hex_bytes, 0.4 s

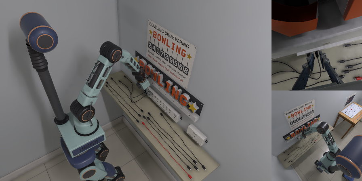R 100 1101 1144, 29 93 20, 56 0 -83, 22. Base. Camera 1205, 0 68 73, 100 -1 0

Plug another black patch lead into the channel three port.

7F68156737A180590AD72800800800
